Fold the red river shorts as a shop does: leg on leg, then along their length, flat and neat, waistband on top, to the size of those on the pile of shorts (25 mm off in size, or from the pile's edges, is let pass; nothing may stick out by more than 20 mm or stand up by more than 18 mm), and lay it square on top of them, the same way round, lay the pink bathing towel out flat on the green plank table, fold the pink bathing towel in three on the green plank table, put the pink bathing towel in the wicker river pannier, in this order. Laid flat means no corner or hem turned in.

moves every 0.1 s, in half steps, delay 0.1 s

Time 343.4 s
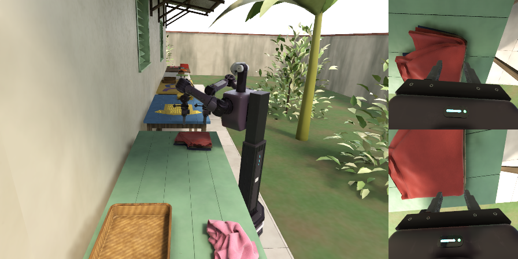C520 R528669745494600496500504600054e584581797 L485669744499600496500504600054e484575676

R491470449506500502500e473472455 L507470446504500499500
R491476449504500501500e473484462 L507476446504498499500
R493484462502500501500 L507484458503498499500
R497490476502500501500 L507490473501500498500
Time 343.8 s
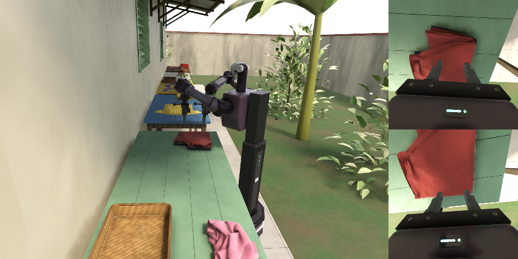C520 R526662733493600499499501600054e579573787 L486662732499600500499500600054e483573661

R499494489 L506494489
hold
hold
hold
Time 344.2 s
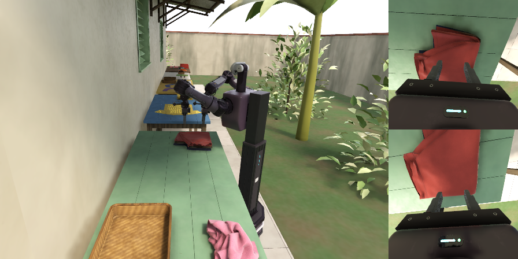C520 R525661730493600500500500600054e577573784 L486661728500600500499500600054e483574657

R504504506 L503504505
R506508513500500500496 L503508511500500500496
R508516521 L503514524
R510522528500500500492 L502520532500500500492
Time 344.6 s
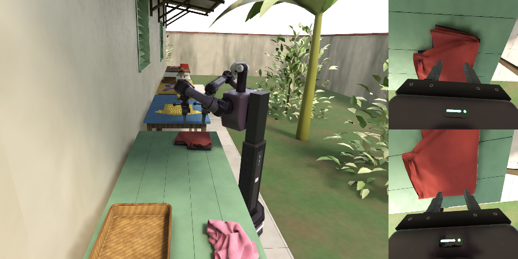C520 R525662731493600500499500600054e577573785 L486662730500600500499500600054e483574658

R512528533 L503526535
R512530533501500498496 L503530535502500501489
R510530528 L502532532
R508532526500500500496 L503532528499500502496
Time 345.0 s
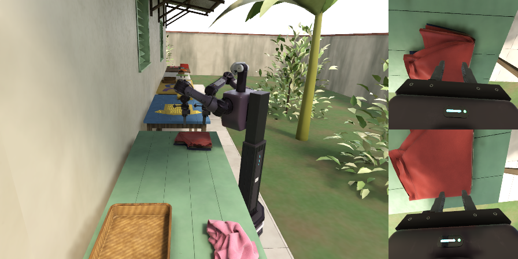C520 R527668738494600500499500600042e579576790 L486668737500600500499500600042e482576666

R509532524500500500500 L505532525
R509534524501500498496 L503532524502500501496
R506534519e498514506 L502534520
R504536514501500498496e496514505 L503536516500500500496
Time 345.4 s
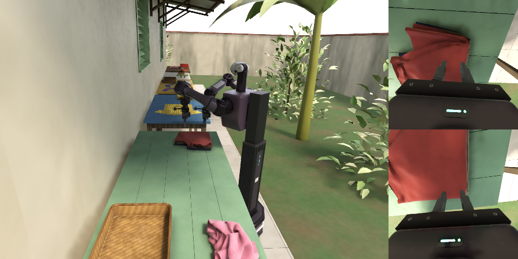C520 R528676744495600500499500600034e580580793 L486676743500600500499500600034e482579674

R505536510e494518504 L503536511
R504536508 L501536509
R504538506499500497500 L503536505
R503538503 L503538503e499514516
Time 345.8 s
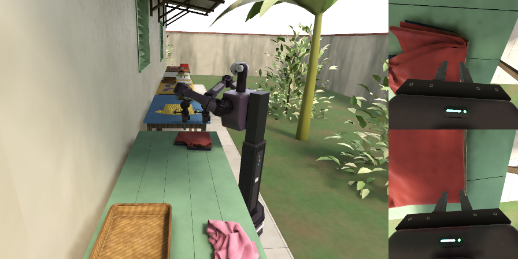C520 R529684747496600500499500600030e579584794 L486684746500600500499500600030e481583679

R502538501501500498500 L502536501
R502534501501500496500 L502534501
R502526501 L502526501
R502516501 L503516499
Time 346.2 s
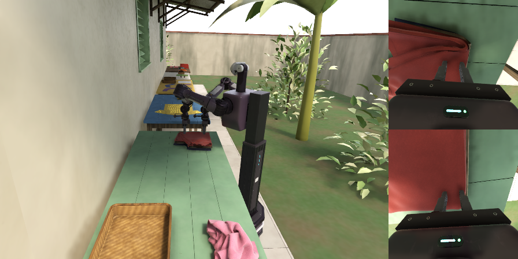C520 R529693747499600500499500600030e576589793 L486693747500600500499500600030e481587682

R504510499 L503508499
hold
hold
R506510500 L502504501
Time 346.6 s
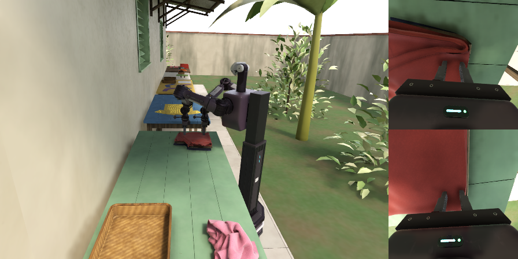C520 R528694747499600501499499600030e575590793 L486694747500600500499500600030e480588682

R506508500
R508508502 L503504503
R507508504 L503504505
R506508506 L502504507
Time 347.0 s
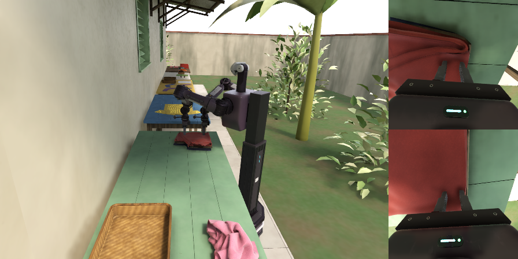C520 R528694748499600501499499600030e575590793 L486694747500600500499500600030e481588683

R508508509 L503504509
R508508509 L503504509
R506506508 L503504509
R506506508 L504504508
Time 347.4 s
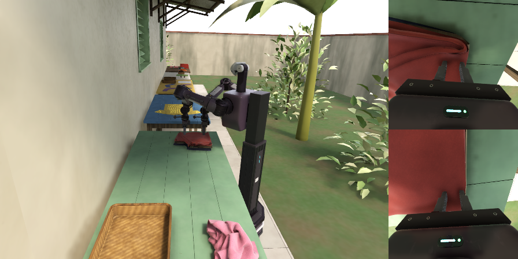C520 R528694749499600501499499600030e576590794 L486694748500600499499501600031e481588684

R506506508 L504504508
L504504508
R506506508 L502504507
hold
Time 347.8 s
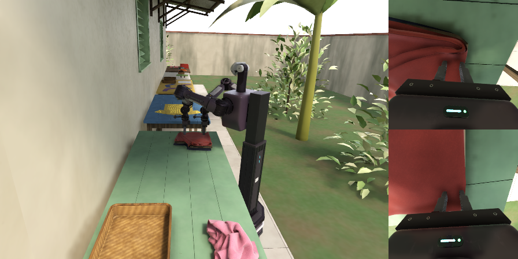C520 R528694750499600500499500600030e577590795 L486695749500600499499501600031e481588685

hold
R505504504501500498500
hold
hold
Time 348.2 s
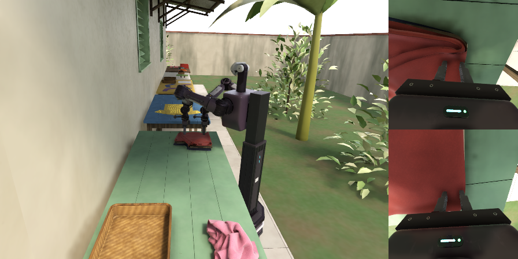C520 R529694750500600500499500600030e577590795 L486694750500600499499501600031e481589686

hold
hold
R505496504 L503494503502500501497
R505486504502500501495 L503484503502500501494
R504470501501500504500e510478501 L502470501
